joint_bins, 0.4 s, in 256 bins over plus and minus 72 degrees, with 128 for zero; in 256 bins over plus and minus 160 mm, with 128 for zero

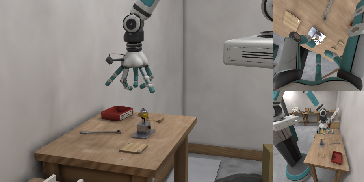R joints -26 38 106 0 35 117, 525 233 187, 0 0 -100, -1 -100 0, 37, tips 0 -26 132, 113 -36 129, 15 21 132, -15 21 132, -113 -37 129. Torso joints 876. Base. Camera -380 1311 498, 62 -75 -22, -77 -64 -2

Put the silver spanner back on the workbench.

128 127 130 128 127 128 60 128 128 128 128 128 128 128 128 128 128 128 128 128 128 128 128 128 128 128
